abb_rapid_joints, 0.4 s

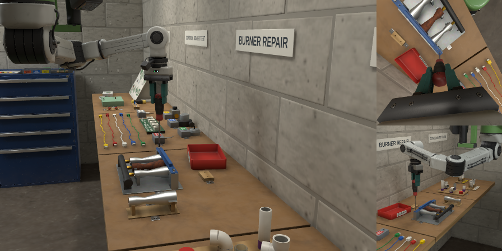R joints -82 81 79 100 -83 -102 -78, 722 238 243, 0 0 -100, -87 49 0, 31. Torso joints 475. Base. Camera 476 -1125 481, 25 94 -23, 97 -25 1
MoveAbsJ [-81.6,80.9,79.4,100.1,-82.8,-101.7,-77.7], vmax, fine, tool0;
g_MoveTo 30.9;
Set_torso [475.0];
Set_base [0.0,0.0,0.0];

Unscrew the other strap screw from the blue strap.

MoveAbsJ [-82.0,81.3,79.9,100.3,-83.4,-101.3,-22.2], vmax, fine, tool0;
g_MoveTo 0.2;
Set_base [-0.1,0.0,0.0];
